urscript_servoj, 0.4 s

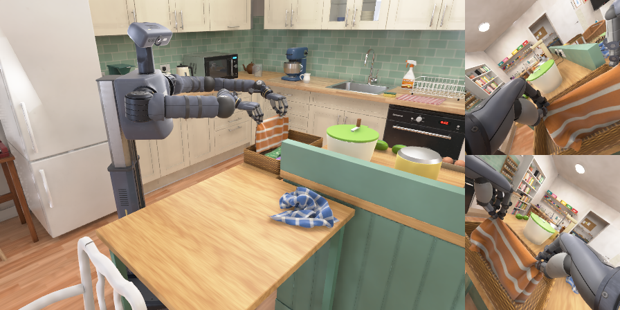R joints 85 -14 -95 81 23 -106 106, 557 154 208, 45 -8 -89, 85 -26 46, 0, tips 17 40 124, 22 53 127, 4 45 124, -12 47 122, -27 49 109. L joints 75 55 -75 70 130 -41 -55, 685 282 207, 28 -36 -89, -63 63 -45, 0, tips 12 -41 122, 21 -51 126, 5 -55 124, -13 -47 122, -28 -49 109. Torso joints 748. Base. Camera 428 -1376 679, -1 92 -40, 100 0 -2
servoj([1.4773, -0.2430, -1.6534, 1.4118, 0.4101, -1.8452, 1.8466]) # right
rq_move(255) # right
set_thumb([0.017, 0.040, 0.124]) # right
set_index([0.022, 0.053, 0.127]) # right
set_middle([0.004, 0.045, 0.124]) # right
set_ring([-0.012, 0.047, 0.122]) # right
set_little([-0.027, 0.049, 0.109]) # right
servoj([1.3054, 0.9573, -1.3085, 1.2214, 2.2743, -0.7208, -0.9521]) # left
rq_move(255) # left
set_thumb([0.012, -0.041, 0.122]) # left
set_index([0.021, -0.051, 0.126]) # left
set_middle([0.005, -0.055, 0.124]) # left
set_ring([-0.013, -0.047, 0.122]) # left
set_little([-0.028, -0.049, 0.109]) # left
set_torso([0.748])
set_base([0.000, 0.000, 0.0000])

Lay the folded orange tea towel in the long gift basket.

servoj([1.4710, -0.2123, -1.6597, 1.4176, 0.4051, -1.8151, 1.8329]) # right
set_thumb([0.019, 0.068, 0.111]) # right
set_index([0.019, 0.031, 0.117]) # right
set_middle([0.004, 0.040, 0.121]) # right
set_little([-0.027, 0.050, 0.109]) # right
servoj([1.3021, 0.9215, -1.3087, 1.1912, 2.2655, -0.7136, -0.9531]) # left
set_thumb([0.018, -0.062, 0.112]) # left
set_index([0.019, -0.032, 0.117]) # left
set_middle([0.004, -0.052, 0.122]) # left
set_ring([-0.013, -0.047, 0.121]) # left
set_base([0.000, 0.000, 0.0005])
